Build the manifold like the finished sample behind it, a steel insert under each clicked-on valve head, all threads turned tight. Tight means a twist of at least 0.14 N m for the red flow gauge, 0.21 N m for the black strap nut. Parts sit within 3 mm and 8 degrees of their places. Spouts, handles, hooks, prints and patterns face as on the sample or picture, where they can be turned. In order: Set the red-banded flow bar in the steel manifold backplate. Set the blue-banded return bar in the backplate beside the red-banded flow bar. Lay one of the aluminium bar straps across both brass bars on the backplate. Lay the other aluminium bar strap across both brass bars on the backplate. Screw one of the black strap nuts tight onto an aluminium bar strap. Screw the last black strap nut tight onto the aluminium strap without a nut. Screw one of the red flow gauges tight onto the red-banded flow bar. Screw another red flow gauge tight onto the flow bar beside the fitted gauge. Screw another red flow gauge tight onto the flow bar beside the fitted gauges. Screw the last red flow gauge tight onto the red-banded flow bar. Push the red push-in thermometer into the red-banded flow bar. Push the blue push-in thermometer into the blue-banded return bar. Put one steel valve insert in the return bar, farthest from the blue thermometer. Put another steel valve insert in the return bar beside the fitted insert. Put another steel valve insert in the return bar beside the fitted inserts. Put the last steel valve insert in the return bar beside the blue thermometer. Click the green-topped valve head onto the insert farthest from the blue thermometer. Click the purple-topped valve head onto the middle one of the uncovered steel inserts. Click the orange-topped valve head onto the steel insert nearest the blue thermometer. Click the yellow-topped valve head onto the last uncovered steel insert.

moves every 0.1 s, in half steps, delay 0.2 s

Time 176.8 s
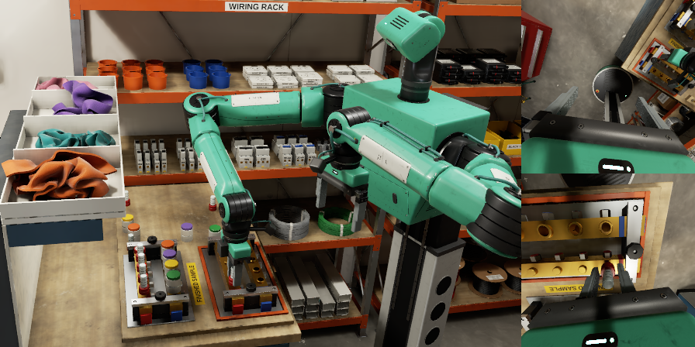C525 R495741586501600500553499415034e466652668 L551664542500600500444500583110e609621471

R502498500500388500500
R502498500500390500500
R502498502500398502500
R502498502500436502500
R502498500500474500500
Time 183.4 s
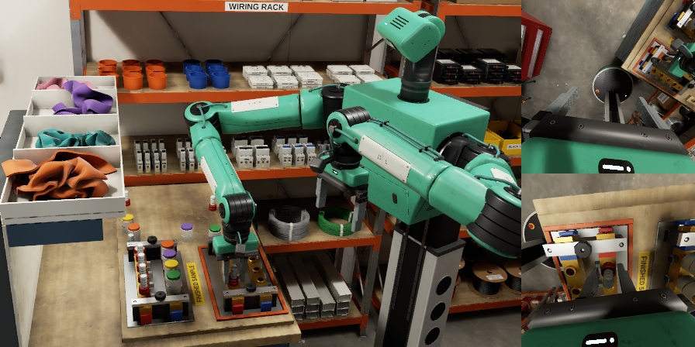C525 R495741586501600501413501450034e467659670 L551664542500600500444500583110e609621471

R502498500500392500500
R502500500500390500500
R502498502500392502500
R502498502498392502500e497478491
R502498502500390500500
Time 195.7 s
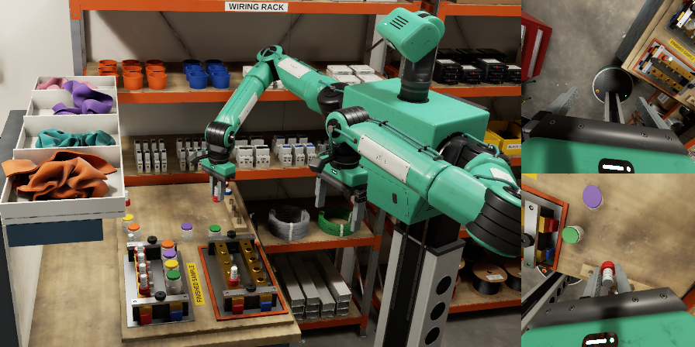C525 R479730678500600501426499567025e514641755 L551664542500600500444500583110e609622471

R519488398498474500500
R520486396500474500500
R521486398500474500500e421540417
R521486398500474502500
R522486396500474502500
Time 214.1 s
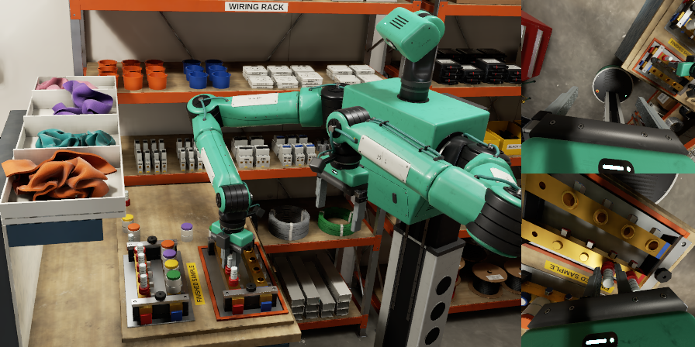C525 R492741598500600501561500421025e468660684 L551664542500600500444500583110e609621471

R504498501500612500500
R504498501500614500500
R504498501500614500500
R504498501500612500500e503516505
R504498501500612500500
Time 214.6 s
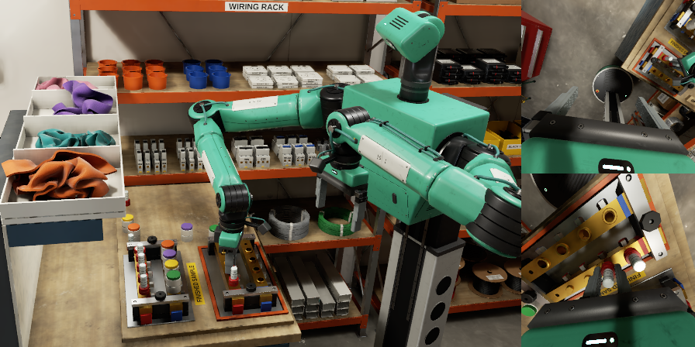C525 R492741598500600501474501404025e469664685 L551664542500600500444500583110e609621471

R504498501500614498500
R504498501498614500500
R504498501500612500500
R504498501500612498500
R504498501500610500500e506518503
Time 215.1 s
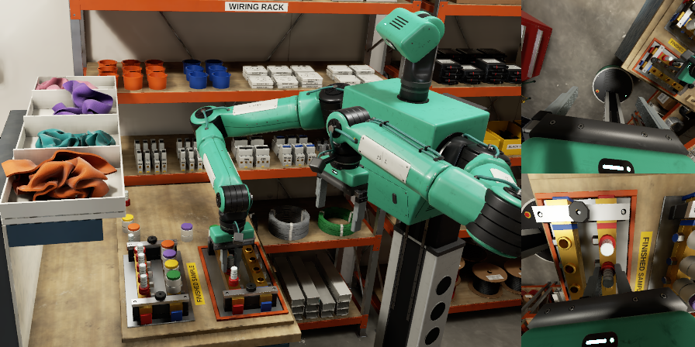C525 R492741598500600501401500484025e471671687 L551664542500600500444500583110e609621471

R504498501500610500500
R504498501498610498500
R504498501498612498500
R504498501500612498500
R504498501500610498500e508520499
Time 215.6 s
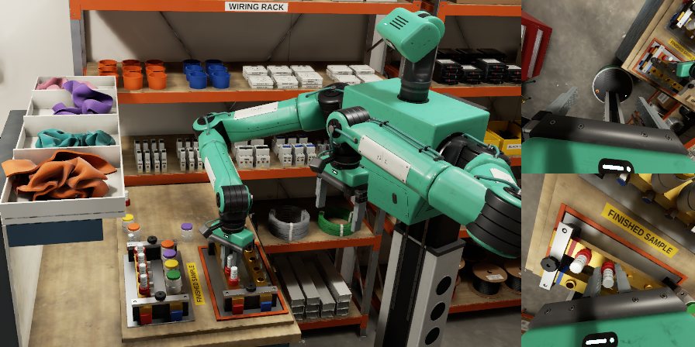C525 R492741598500600501435500576025e473677688 L551664542500600500444500583110e609621471

R504498501500612500500
R504498501500612500500
R504498501498610498500
R504498501498610498500e510522501
R504498501500612500500
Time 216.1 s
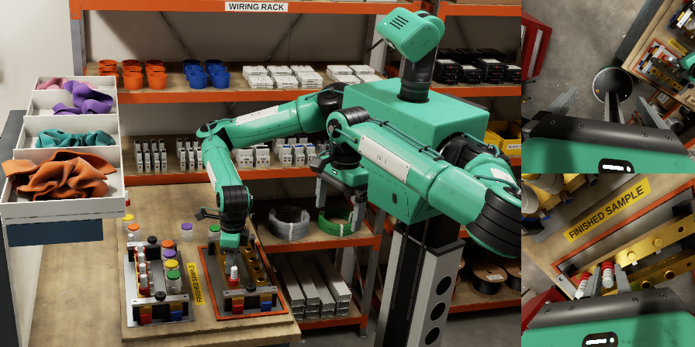C525 R492741598500600501531499595025e476683689 L551664542500600500444500583110e609621471

R502498500500604500500
R502498500498566500500
hold
hold
hold
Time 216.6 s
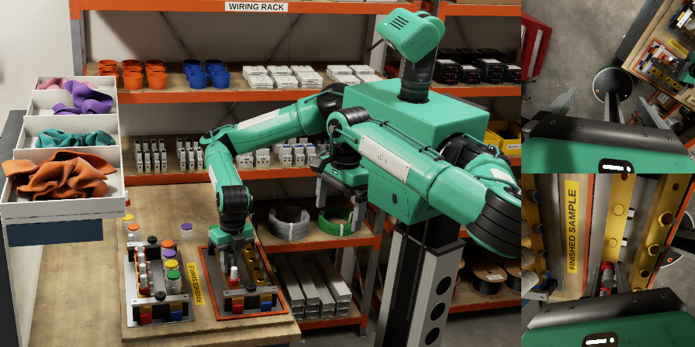C525 R492741598500600501585499552025e479688690 L551664542500600500444500583110e609621471

R504498501500500500510
R504498501500500500509
R502498500
hold
R502498500500476500500
R502498500500432500500
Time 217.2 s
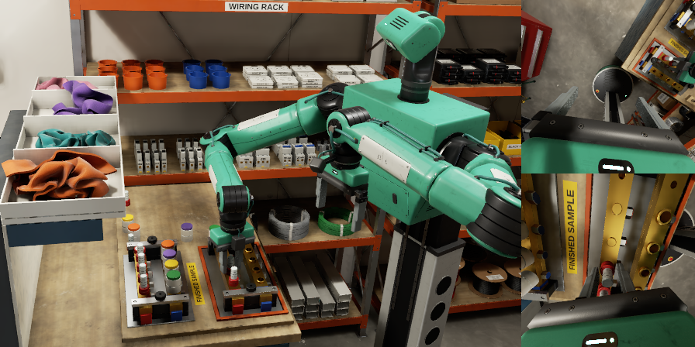C525 R492741598500600501585499552034e478688689 L551664542500600500444500583110e609621471

R502498500498400500500
R502498502498390500500
R502498502500388502500e486470496
R502498502500390502500
R502498502500388500500
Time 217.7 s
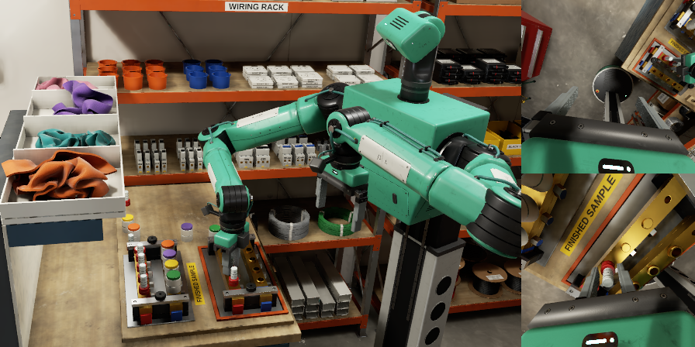C525 R492741598501600500528499596034e476682689 L551664542500600500444500583110e609621471

R502500500500390500500
R502498500500390500500
R502498500500390500500e487472492
R502498502500388500500
R502498500498388500500
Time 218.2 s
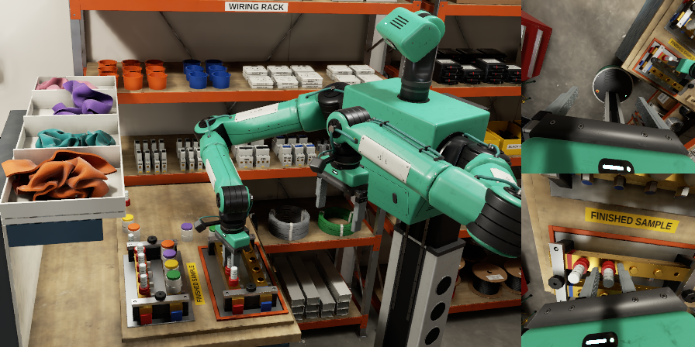C525 R492741598501600501432500574034e473676688 L551664542500600500444500583110e609621471

R502498500498390500500
R502498502500390502500
R502498502500388502500
R502498500500390500500e491476491
R502498500500390500500
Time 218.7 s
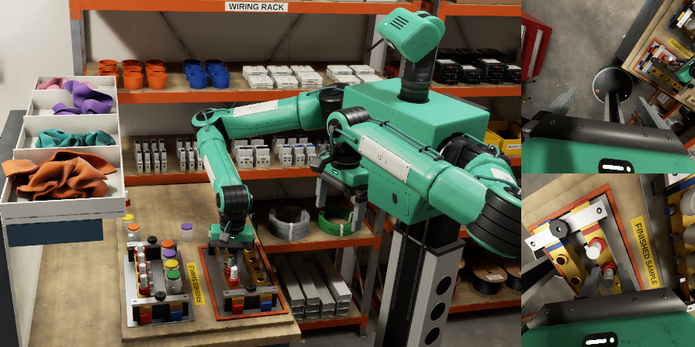C525 R492741598500600501400500490034e471671687 L551664542500600500444500583110e609621471

R502498500500390500500
R502498500500388500500
R502498500500390500500
R502498502500390500500e493476491
R502498502500388500500
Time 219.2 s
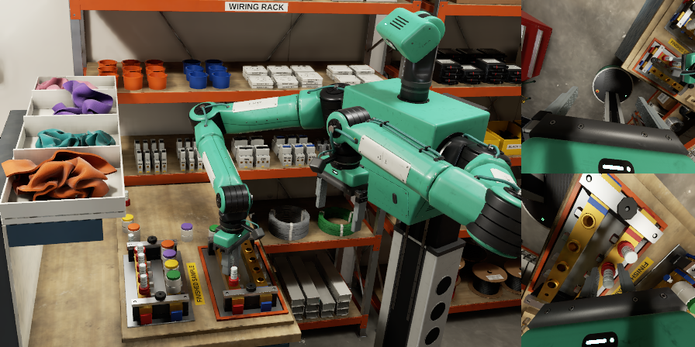C525 R492741598500600501467501406034e469665685 L551664542500600500444500583110e609621471

R502498500500390500500
R502500500500390500500
R502498502500388500500
R502498502500388500500
R502498502500390500500e496480489
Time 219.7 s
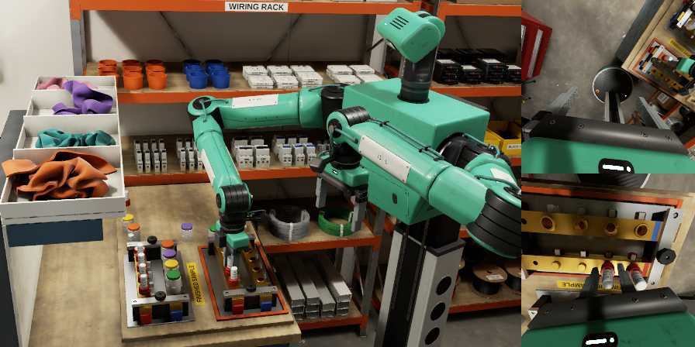C525 R492741598501600501564500423034e468659683 L551664542500600500444500583110e609621471

R502498500498390500500
R502498500500414500500
R502498500500458500500
hold
hold
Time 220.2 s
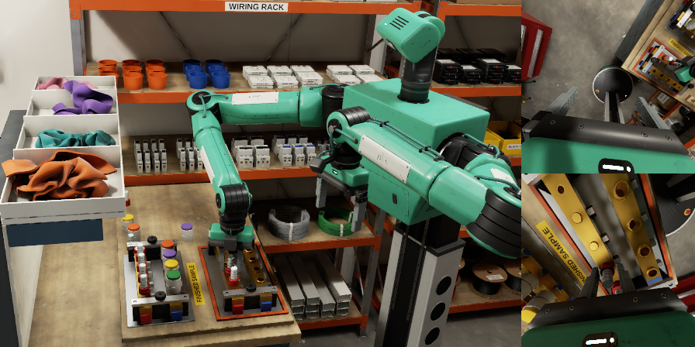C525 R492741598501600501600499501034e467655682 L551664542500600500444500583110e609621471

R502498502500500502466
hold
R502498500500500500500
hold
R504498501500524500500
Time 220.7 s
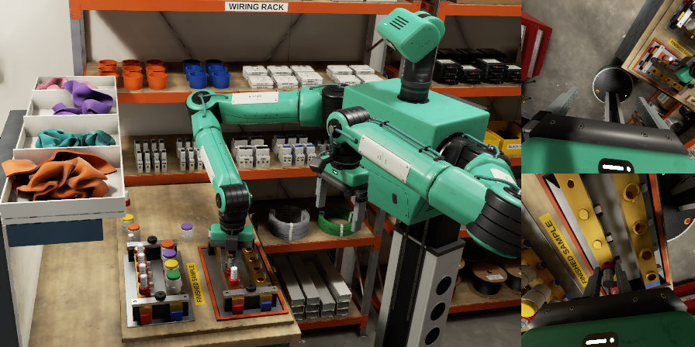C525 R492741598500600501600500503025e467655682 L551664542500600500444500583110e609621471

R504498501500566500500
R504498501500596498500e502510502
R504498501500608498500
R504498501500608500500
R504498501500606500500
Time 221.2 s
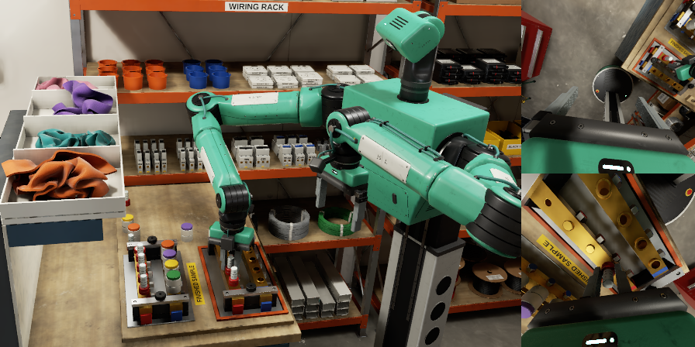C525 R492741598500600501588500453025e468658683 L551664542500600500444500583110e609621471

R504498501500608498500
R504498501498608498500
R504498501500606500500
R504498501500608500500e504516503
R504498501498608498500
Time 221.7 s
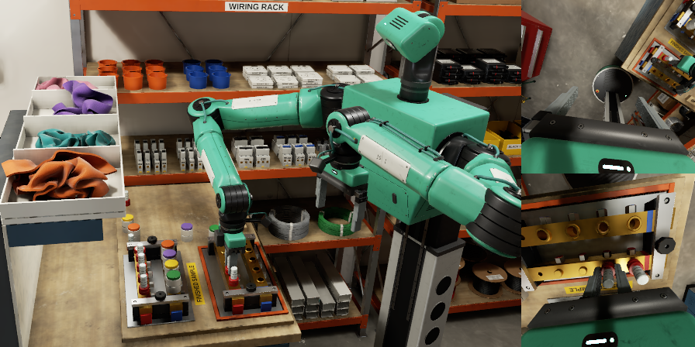C525 R492741598500600501519501402025e469662685 L551664542500600500444500583110e609621471

R504498501500606498500
R504498501500608500500
R504498501500608500500
R504498501500608500500e506520503
R504498501500606500500
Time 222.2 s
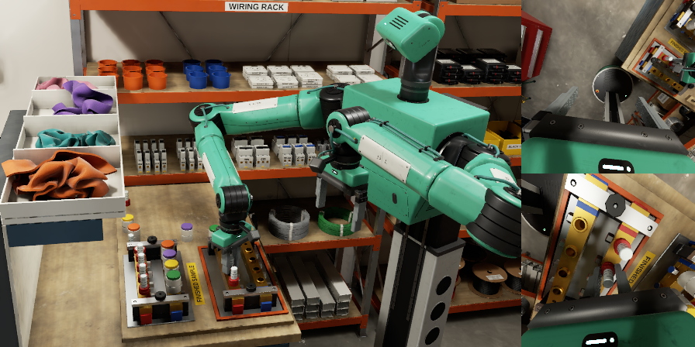C525 R492741598500600501428501430025e470668686 L551664542500600500444500583110e609621471

R504498501500606500500
R504498501500608500500e506518503
R504498501500608498500
R504498501500606498500
R504498501500608500500
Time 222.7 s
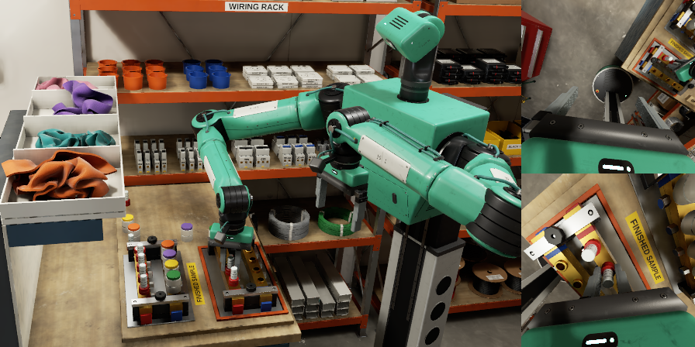C525 R492741598500600501405500532025e472674687 L551664542500600500444500583110e609621471

R504498501500608500500
R504498501498606498500e508520503
R504498501498608500500
R504498501500608500500
R504498501500608498500
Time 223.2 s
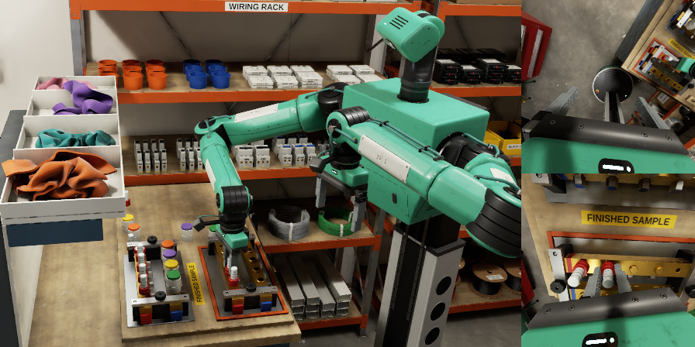C525 R492741598500600501474499597025e475680689 L551664542500600500444500583110e609621471

R504498501498608498500e510520501
R502498500500610500500
R500498502500590500500
R502500502500544500500
hold
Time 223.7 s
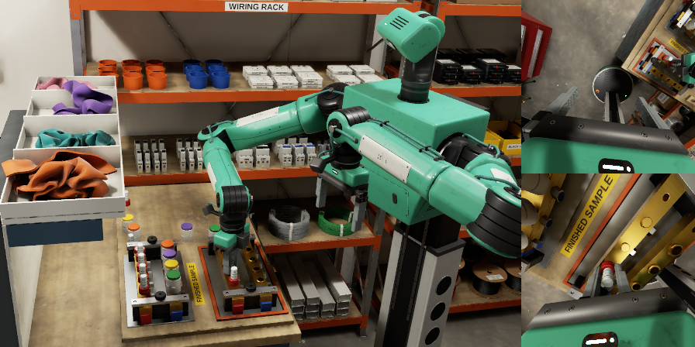C525 R492741598501600500559499581026e477685689 L551664542500600500444500583110e609621471

hold
R502500500500504500510
R502500502500504500509
hold
R502498500
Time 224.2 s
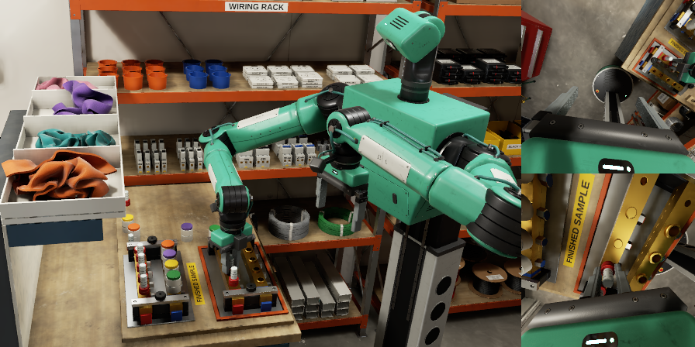C525 R492741598501600500573499569029e478686690 L551664542500600500444500583110e609621471

hold
hold
hold
R502498502500462500500
R502498502500424500500
R502498500500410502500
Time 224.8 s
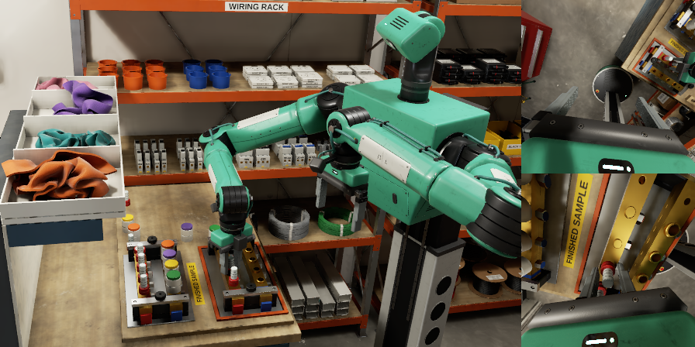C525 R492741598501600500574499568034e478686690 L551664542500600500444500583110e609621471

R502498500500410502500
R502498500500410500500
R502494502500416500500e488474496
R502478502500446500500
R500456502500480502500
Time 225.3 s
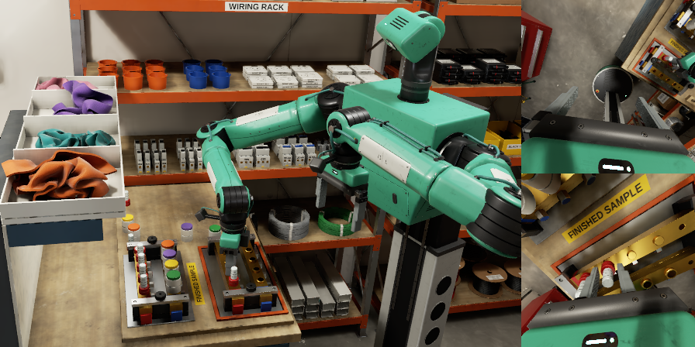C525 R492741598501600501497499600034e475680689 L551664542500600500444500583110e609621471

R497432504500494502500
R489420508500492500508
R467434519500482500500
R447462532500472500500
R433484541500466500500
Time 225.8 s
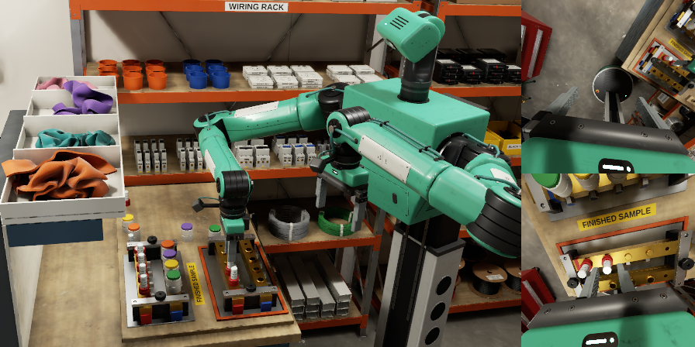C525 R491728599500600500478499598040e473674690 L551664542500600500444500583110e609621471

R429494542500464502500
R427498542500464502500
R427498542500462500500
R429498542500462500500
R429496542500462502500
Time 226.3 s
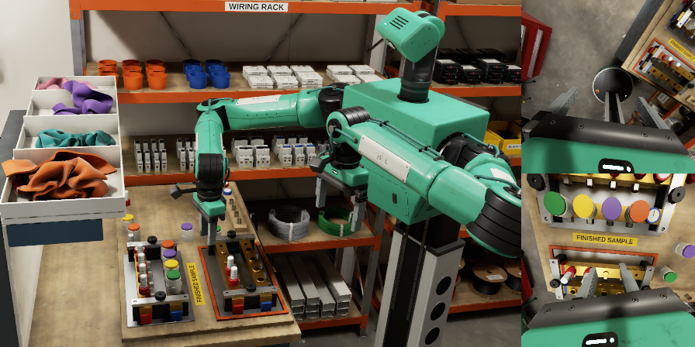C525 R473723609500600500450500587042e474667701 L551664542500600500444500583110e609621471

R427496542502462502500
R427498540502462502500
R429500540500462500500e504482517
R429502542500462500500
R429510542500462502500
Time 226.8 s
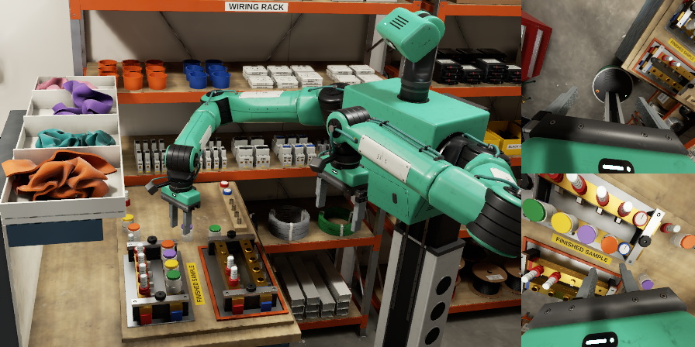C525 R452723621500600500421500561042e476661711 L551664542500600500444500583110e609621471

R431522540500464502500
R445532532502470502500
R456540526502476500500
R460536522500478500500
R456528526500476502500
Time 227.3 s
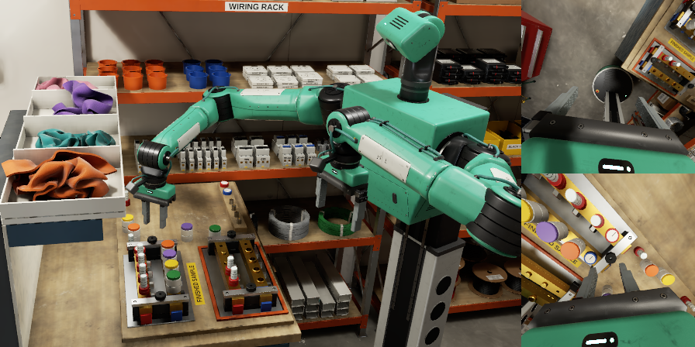C525 R434729631500600500406500534042e477662712 L551664542500600500444500583110e609621471

R445520532500470502500
R438516537500466502500
R447510530500472502500
R465504519502480500500
R482500509502490500500
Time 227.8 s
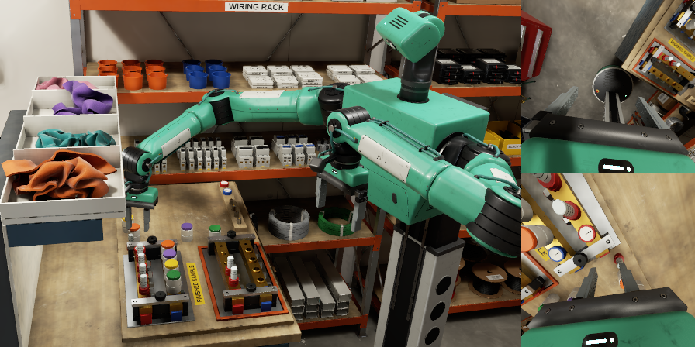C525 R421736638500600500401500511042e477663711 L551664542500600500444500583110e609621471

hold
R504496501500500502500
hold
hold
R504510501500498500500
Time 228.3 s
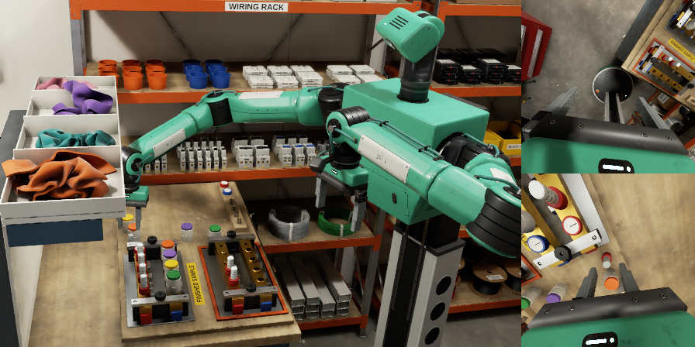C525 R416737641500600500400500502042e476663710 L551664542500600500444500583110e609621471

R508526501
R508542503500498500500
R506550503
R504550501
R504546501
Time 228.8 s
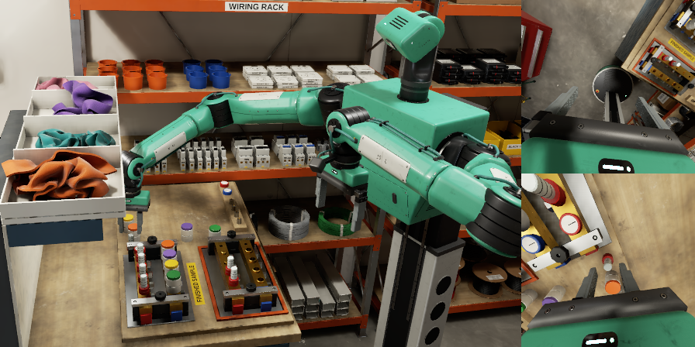C525 R417743642500600500400500501042e477665709 L551664542500600500444500583110e609621471

R502532498
R502520500
hold
hold
R502496498500500500460
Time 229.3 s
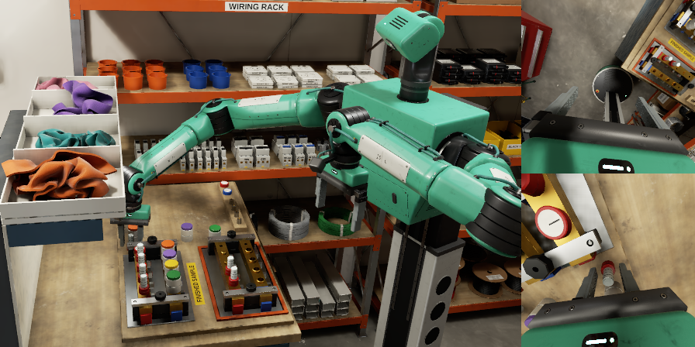C525 R417754642500600500400500501042e477670707 L551664542500600500444500583110e609621471

R502496498500500500460
R502498498500500500465
hold
hold
hold
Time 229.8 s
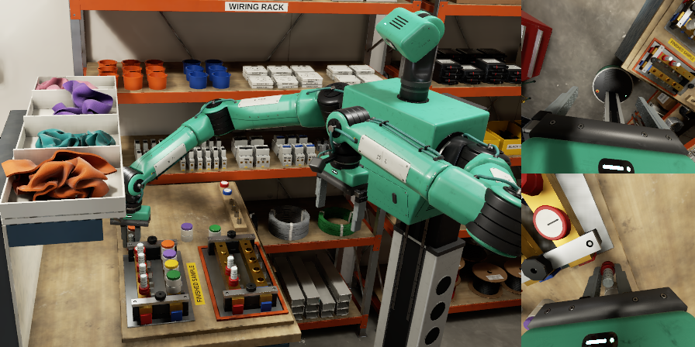C525 R417754642500600500400500501025e477670707 L551664542500600500444500583110e609621471

R504476501
R504452501
R504422501
R510408501500498500500
R529422506
R553452512500498500500
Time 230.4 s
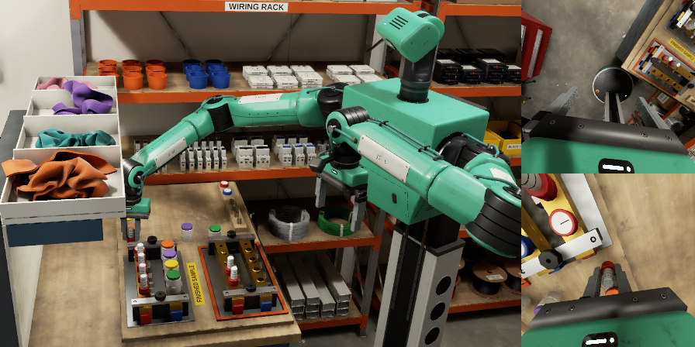C525 R417742642500600500400500500025e477664711 L551664542500600500444500583110e609621471

R565470512500496500500e516480539
R566474506e513478532
R569468486500496498500e508488517
R574460469500494498500e501494504
R584460454500492500500e497494495
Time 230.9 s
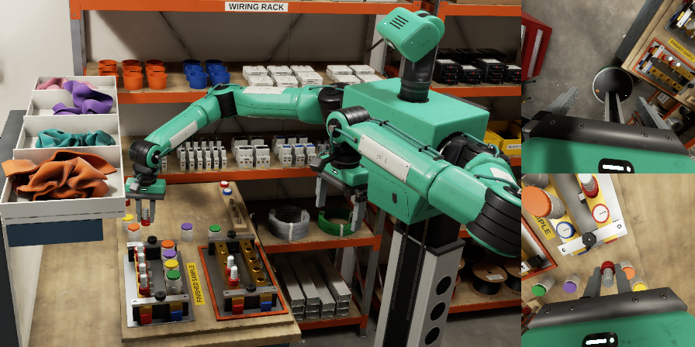C525 R429732644499600500400499498025e481659720 L551664542500600500444500583110e609621471

R593466449500490500500
R592474451500490498500
R586478452500492498500
R582486456500494500500
R580494455500492500500
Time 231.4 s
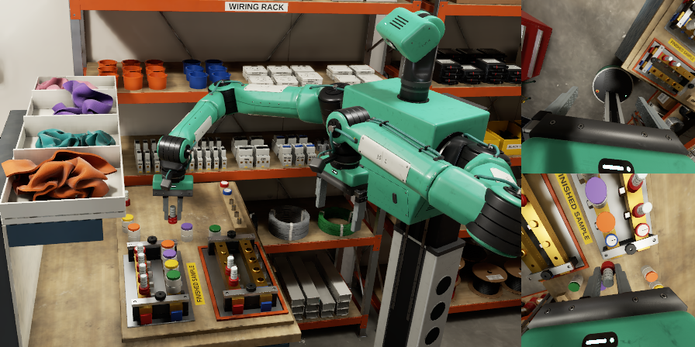C525 R453722631500600500401500490025e480658719 L551664542500600500444500583110e609621471

R586498452500492500500
R595500450500492498500
R599502446500490498500e478518446
R595508450500490500500e478518442
R575528461498492500500
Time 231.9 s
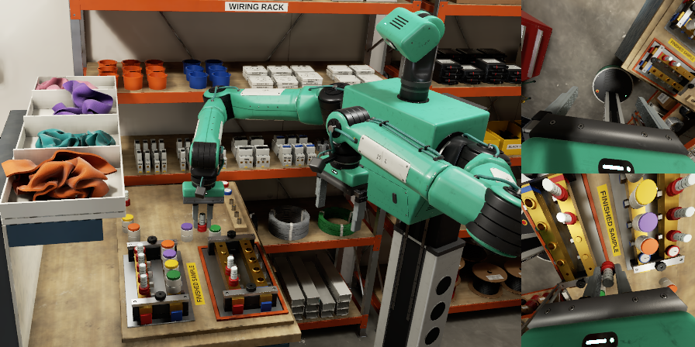C525 R476721618500600501402500482025e476662709 L551664542500600500444500583110e609621471

R551548473
R524554487
R509546497500500500500
R502526502
hold
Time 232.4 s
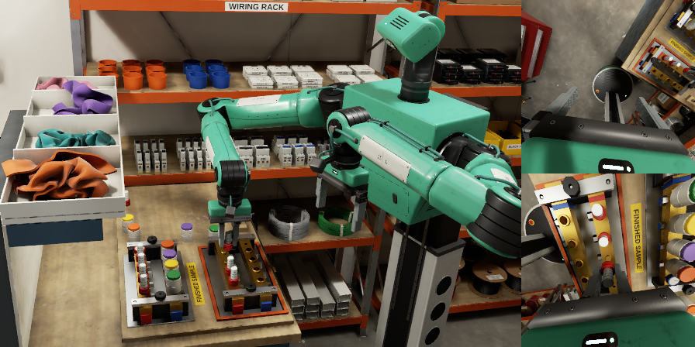C525 R490730610500600500402500478025e474668702 L551664542500600500444500583110e609621471

hold
hold
hold
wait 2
R500510500
R500520498
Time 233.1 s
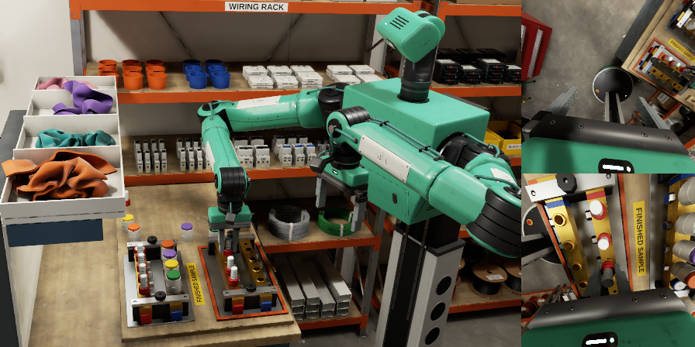C525 R490734611500600500402500478025e475669702 L551664542500600500444500583110e609621471

R500524498
R500520500
R502516502
R502512502
R502506500
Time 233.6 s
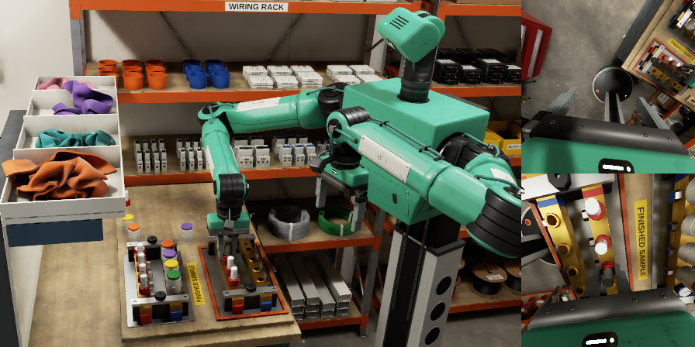C525 R489739610500600500402500478025e475672701 L551664542500600500444500583110e609621471

hold
hold
R502500500500546500500
R502500500500592500500
R502500500500610500500e505516497
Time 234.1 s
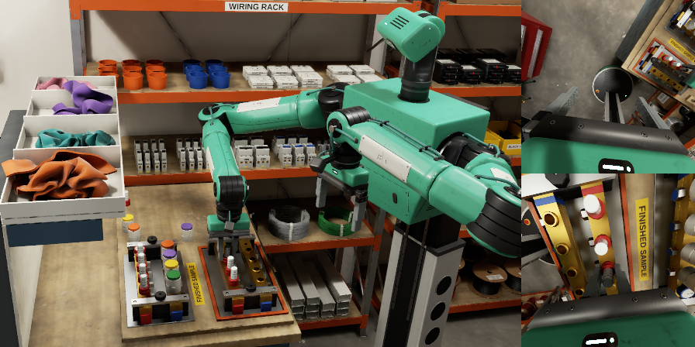C525 R489740611500600500402500481025e475672701 L551664542500600500444500583110e609621471

R502500500500612500500
R502500500498614500500
R502500500498614500500
R502500500498614498500
R502500500498614498500e508518501
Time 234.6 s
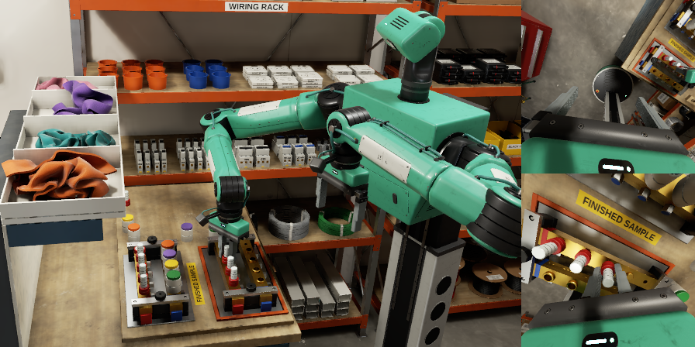C525 R489740611499600501440499580025e478678702 L551664542500600500444500583110e609621471

R502500500498614500500
R502500500498612500500
R502500500498612500500
R502500500498612500500
R502500500498612500500e512522504
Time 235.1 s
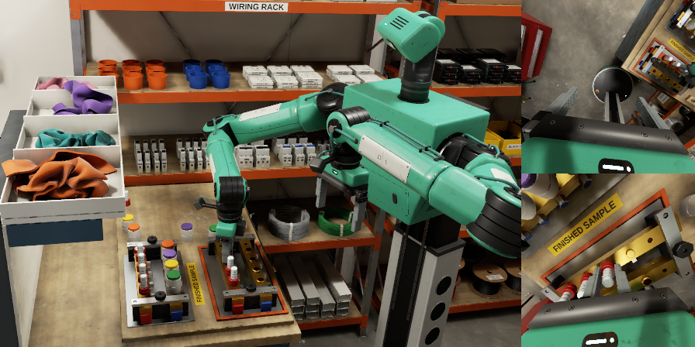C525 R490740610500600501538499592025e480684702 L551664542500600500444500583110e609621471

R502500500498604500500
R502500502498566502500
R502500502498526502500
hold
hold
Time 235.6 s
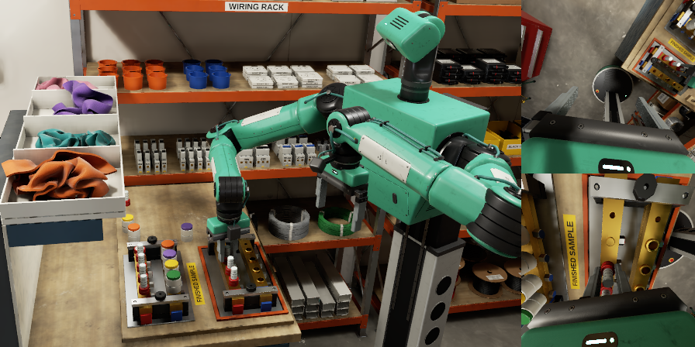C525 R489740610500600501589499545025e483688702 L551664542500600500444500583110e609621471

R502500502500498500510
R502500502500498500509
hold
hold
R502498500498492502500
